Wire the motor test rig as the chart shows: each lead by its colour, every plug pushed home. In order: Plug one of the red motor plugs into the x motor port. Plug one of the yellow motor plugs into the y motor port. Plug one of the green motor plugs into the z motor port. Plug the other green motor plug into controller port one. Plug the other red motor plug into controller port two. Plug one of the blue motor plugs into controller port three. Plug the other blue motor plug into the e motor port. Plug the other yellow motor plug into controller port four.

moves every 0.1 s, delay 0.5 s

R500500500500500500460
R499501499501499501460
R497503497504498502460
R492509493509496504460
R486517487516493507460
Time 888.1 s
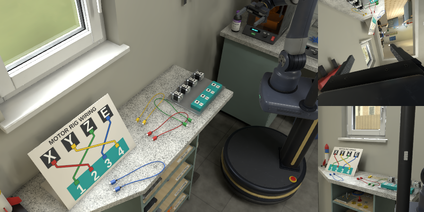C545 R614701626425519436565504424110e670643594

R481523483522489510460
R478526481525487512460
R477527480525487514468
R476528478525487515500
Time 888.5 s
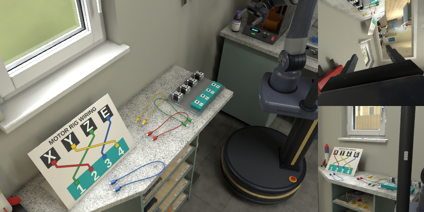C545 R613702625426520436567509426083e670643594

R477527478524487516500
R477526479524487517500
R477526478524486518500
R478525478523486518500
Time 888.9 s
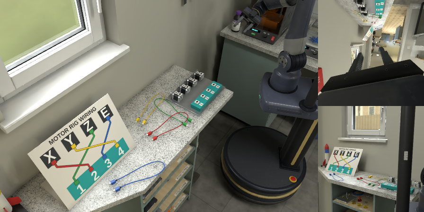C545 R606711619432529433573537442051e668643594

R477526478523486519500
R477525478522486519500
R478525478522486518500
R478525477523486518500
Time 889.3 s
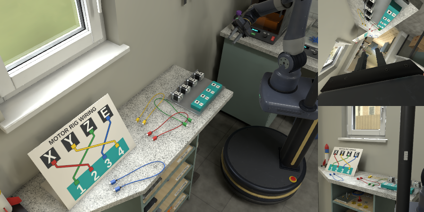C545 R594724608438539432566573482028e663644595

R479524477523487519500
R479524477523486519500
R480522479521487517500
R482520481520488516500
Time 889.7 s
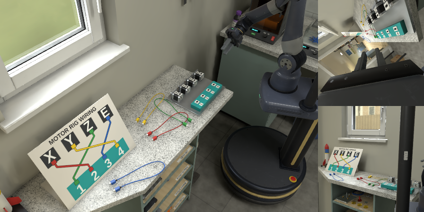C545 R583735598441545433542588521028e657645597

R487515486515491512500
R492508492509495507500
R497503497505498503500
R500501499502499501500
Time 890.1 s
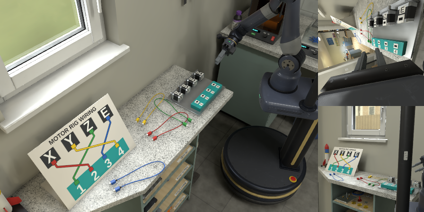C545 R574746588441550437510582556028e649647597

hold
hold
hold
hold
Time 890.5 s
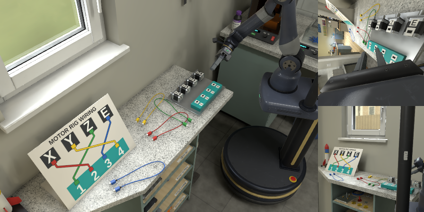C545 R569751583440553440492571570028e643648596

hold
R501499501
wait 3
B501503500
B503511500
B507521500
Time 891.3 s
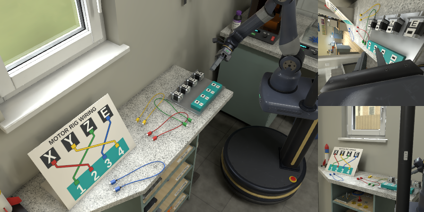C545 R569752582440554440491569571028e643648596

B510532500
B513540500
B515548500
B517555499
B519560499
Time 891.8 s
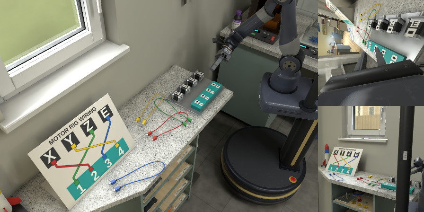C545 R568751582440554440491569571028e642648595

B520564500
B520564500
B520564500
B519561500
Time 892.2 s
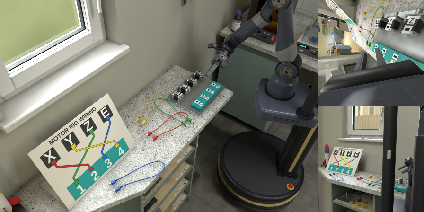C545 R559751566440553440491569571028e633648579

B518557500
B516550499
B513542499
B511534500
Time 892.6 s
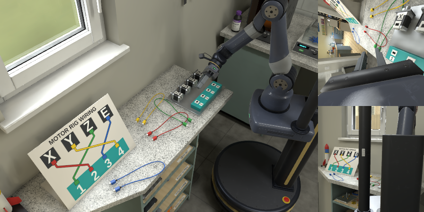C545 R544751542440554440491569571028e619648555

B508524500
B504514500
hold
hold
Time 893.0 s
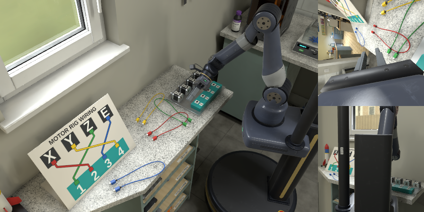C545 R531752519440554440491569572028e606648533

hold
hold
R496501499502498501500
R490503498505496503500
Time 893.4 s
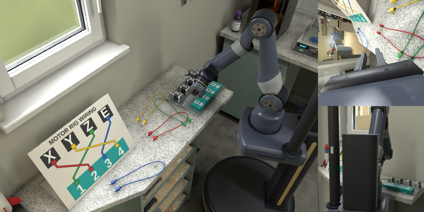C545 R525752510440554441491569572028e600648523

R478507495511491508500
R467511491517487512500
R458514489521484514500
R453516488524482516500
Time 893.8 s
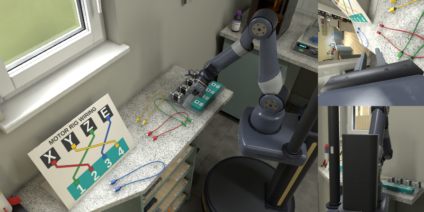C545 R525751510440554440491569572028e600648523

R451518487525482517500
R453520487524482516500
R461525489520485513500
R473529492514490510500
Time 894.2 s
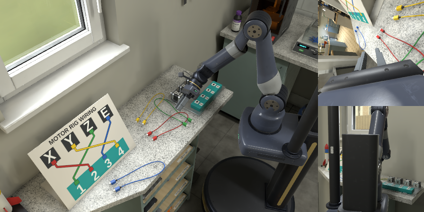C545 R518754508441556441478559578028e593651523

R487522496507495506500
R497511499
R501504501
R502502501
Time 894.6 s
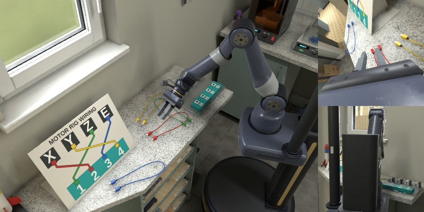C545 R495763502443563448444516581028e578658520

hold
hold
hold
hold
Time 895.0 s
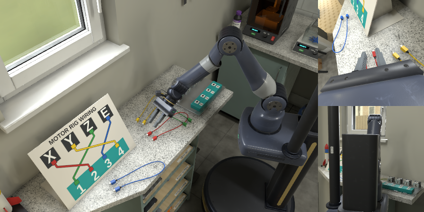C545 R487772499441564450435500576028e569665519

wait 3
R499506500
R498513499501500500500
R496520498
R496523497500499500500
R496521498
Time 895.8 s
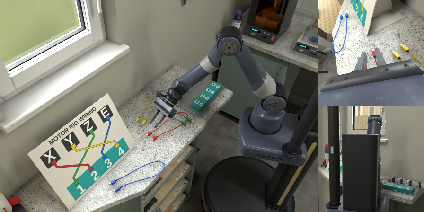C545 R488773499441564450436500577028e569666519

R497516498
R499510498
R500505499
hold
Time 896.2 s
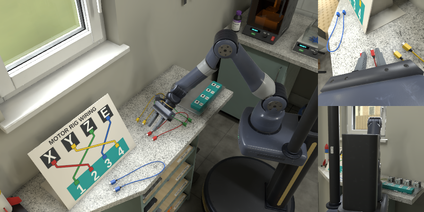C545 R486779499441565451436500576028e566669519

hold
hold
hold
hold
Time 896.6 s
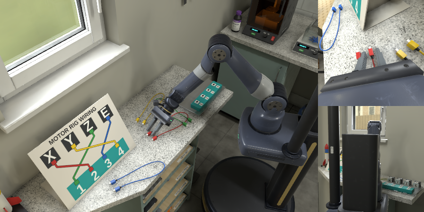C545 R485786498442564450435500576028e560675519

hold
hold
R501499500500500500472
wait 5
R501497500
R501492500
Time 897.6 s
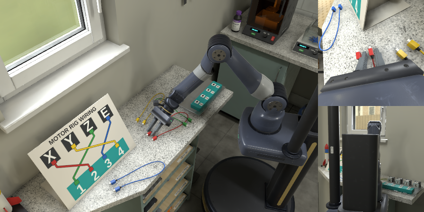C545 R485786498442564450435500576019e560675519

R502482503499502499500
R503469506496505497500
R506466513491509492500
R510472521485515487500
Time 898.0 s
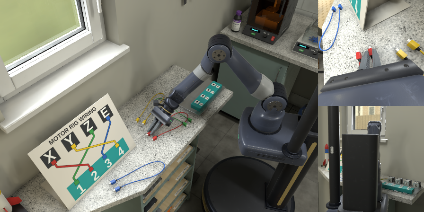C545 R485786498442564450435500576011e560675519

R513479526482519484500
R514484527482521483500
R515487528482521483500
R515489528482521483500
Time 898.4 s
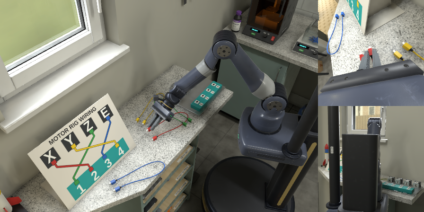C545 R485779499441564451438503578011e565670519

R515490528482521483500
R516490528482521482500
R517491528482521482500
R518492528482522483500
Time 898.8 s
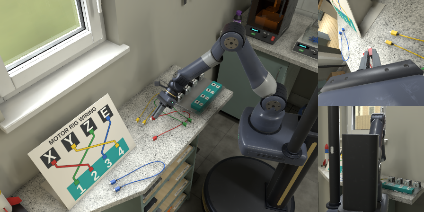C545 R491768511443566450469539587011e573663524

R519492528483522483500
R519492527483521482500
R519493527483521482500
R519493527484522482500
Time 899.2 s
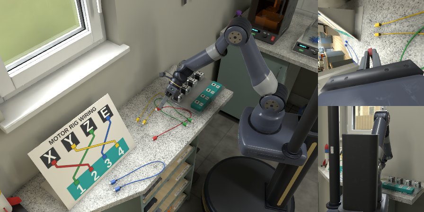C545 R497765521445567450503562578011e579661529

R520493526485522482500
R520494525485521481500
R520495525484521481500
R521496525485522481500
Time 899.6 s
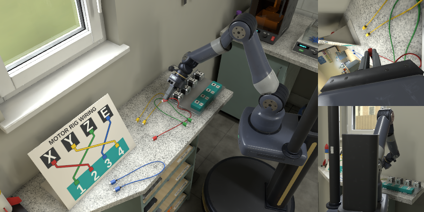C545 R506761535447568449548573548011e584659534

R522497523486522481500
R521498522486522481500
R520499522486522480500
R520502520486522480500
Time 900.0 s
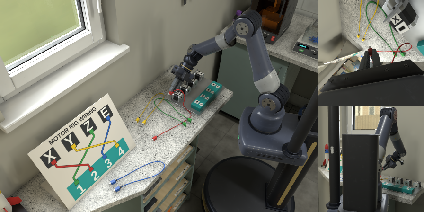C545 R514758546450571450577563511011e589657538

R520507518487521480500
R519513517488520481500
R513516512492515486500
R506512504
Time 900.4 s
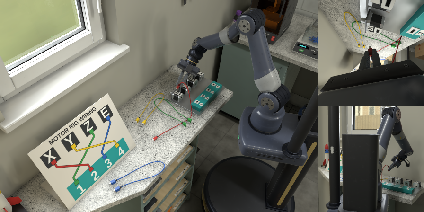C545 R522757555454573450588540476011e594657542

R501507500
R500504499
hold
hold
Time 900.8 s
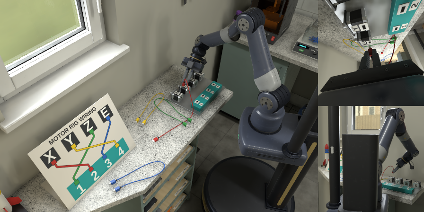C545 R531761564460576449583506444011e595659547

hold
hold
hold
hold
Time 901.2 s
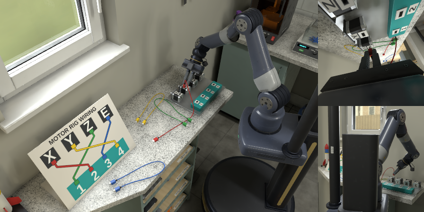C545 R532765565461577449579500439011e594660549

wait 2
R493501492
R486503485
R485505484
R489506488500500500500
R495506493
R499506498
R501506500500500500500
R501507500
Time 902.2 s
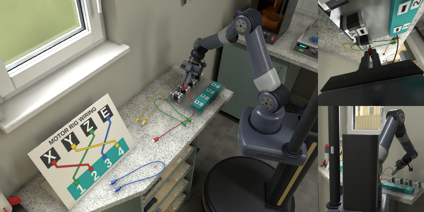C545 R529765562461577449580500440011e592661548

R501508500501500499500
R501509500502500499500
R501512500
R501513500502500498500
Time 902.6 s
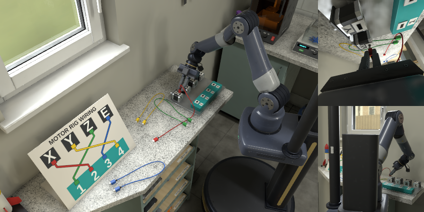C545 R526768558461577449580500440011e589662547

R501510500
hold
hold
R500506500501500499517
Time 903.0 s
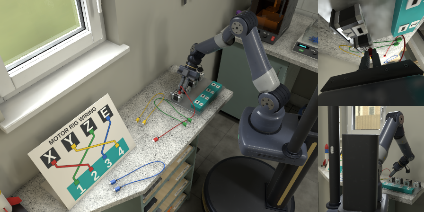C545 R526770558462577449580500440011e588663548

R500502500500500500500
R500497500
R502496500
R501497500
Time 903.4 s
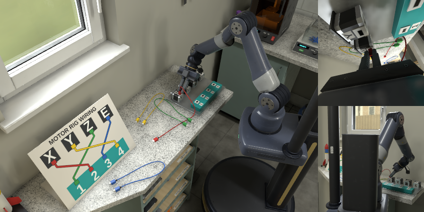C545 R526772559461577449580500440011e588663549

R501497501
R502495503
R504490505
R509479512
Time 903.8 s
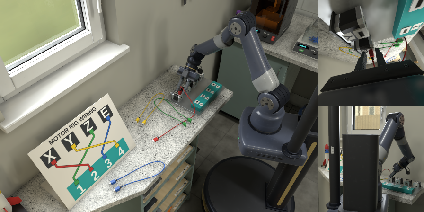C545 R526772559461577449580500440028e588664549

R515467519
R520457525499500500500
R520455526500499501500
R509461518503492506500
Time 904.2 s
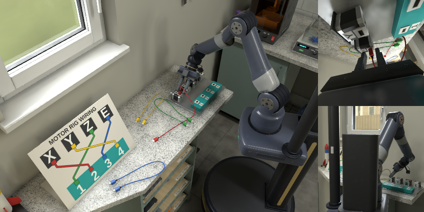C545 R526771559461577449580500440028e588663549

R496471506507483513500
R484483496509477517500
R478491491510476519500
R476496488511476519500
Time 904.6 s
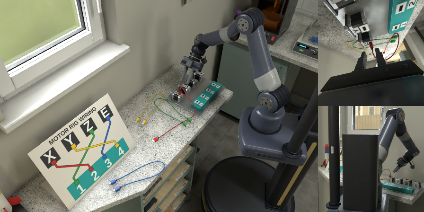C545 R532758567461577449580500440028e596658547

R475497485511476520500
R474498484510476520500
R474499484510476520500
R474500483511477519500
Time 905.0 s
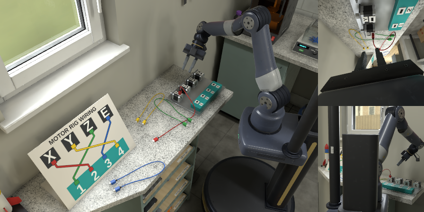C545 R531745571460575447589519459028e599656545

R474499482511477519500
R474500481511476520500
R474500481510477520500
R474501480511477521500
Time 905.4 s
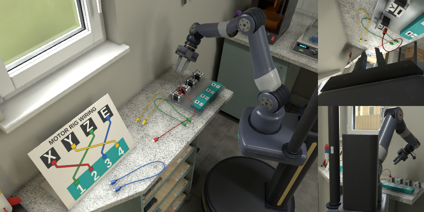C545 R522743566458572445589546492028e594658545

R475502480511477521500
R475502480511477521500
R476502480511478520500
R476502480511478521500
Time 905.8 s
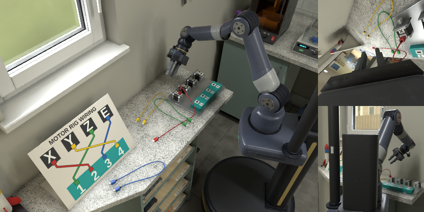C545 R509743558458569441564569534028e588661544

R476503479511477521500
R477505479511477521500
R478505480511478521500
R479507480511478521500
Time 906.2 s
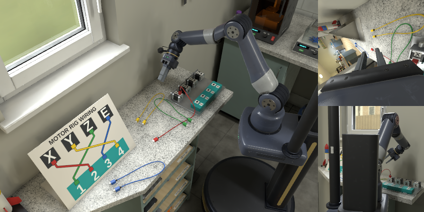C545 R497744549459566437524575562028e581664542

R479508480511479521500
R479512480512478521500
R481515481512478521500
R483522482511478521500
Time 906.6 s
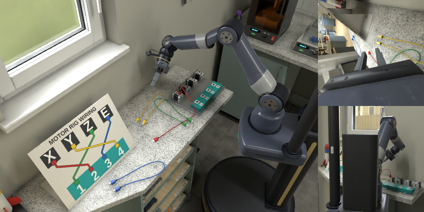C545 R486746540461564434478563574028e574669540

R485529484511479521500
R490535488510483516500
R494537493508488511500
R498528496504494506500
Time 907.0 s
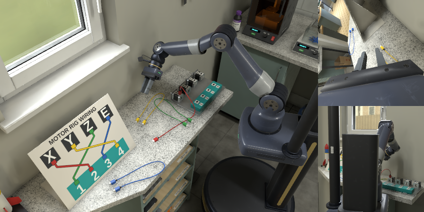C545 R477750531463563432438537569028e566675538

R500513499
R502504500
hold
R501500501
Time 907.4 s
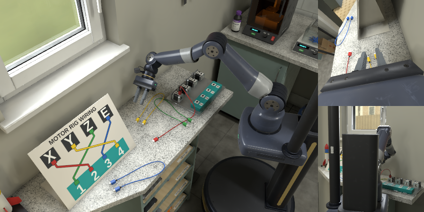C545 R470761525465564431415509551028e558684536

hold
hold
hold
hold
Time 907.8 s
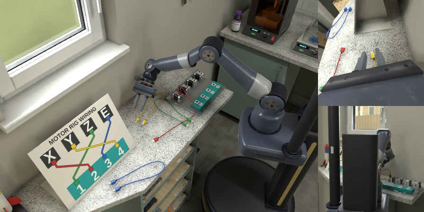C545 R469771524466565432410500544028e556688537

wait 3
R501504499
R501509498
R501516497500499500500
R502521496500498500500
R501523496500498500500
R500521496
R500516496
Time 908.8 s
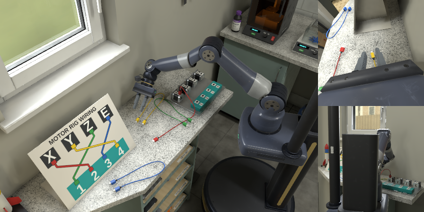C545 R469771524466565432411500545028e555689537

R501511497
R501506498
R500503499
hold
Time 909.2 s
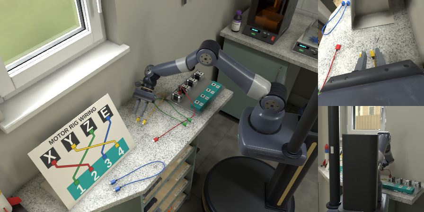C545 R469779522467565431410500543028e553694537

hold
hold
hold
hold
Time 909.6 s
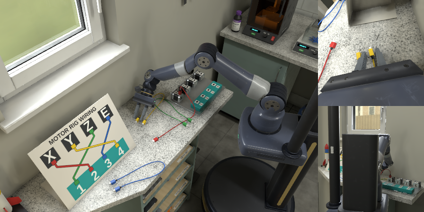C545 R469786521467565431410500543028e551697537

hold
hold
R501499500500500500472
hold
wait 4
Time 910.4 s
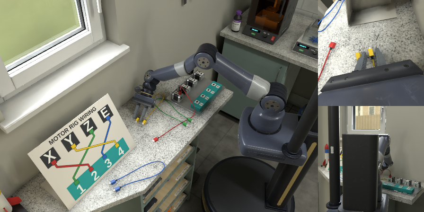C545 R469786521467565431410500543028e551698537

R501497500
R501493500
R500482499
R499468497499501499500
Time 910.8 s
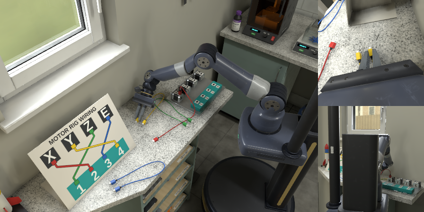C545 R469786521468565431410500543011e551698537

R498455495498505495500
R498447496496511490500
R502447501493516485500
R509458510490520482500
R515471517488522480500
